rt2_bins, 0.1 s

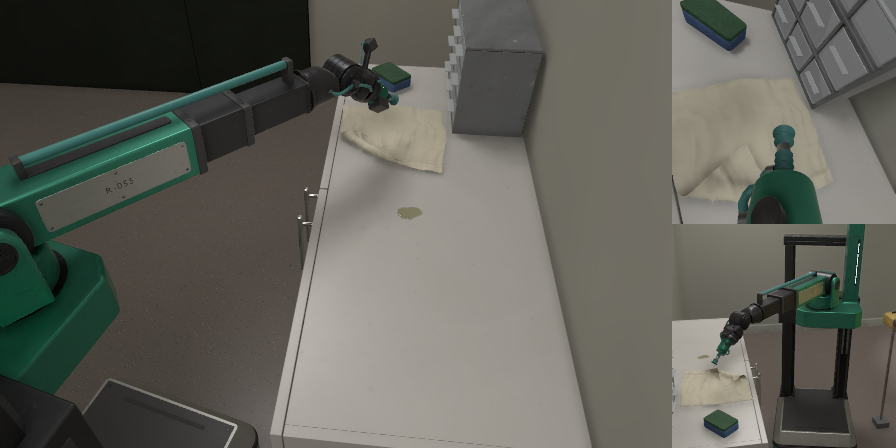R 768 -413 943, 69 -39 -61, 3 -83 56, 40. Camera -308 -678 1617, 67 25 -69, 35 -94 -1

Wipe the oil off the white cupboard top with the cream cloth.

0 128 128 128 128 128 128 0
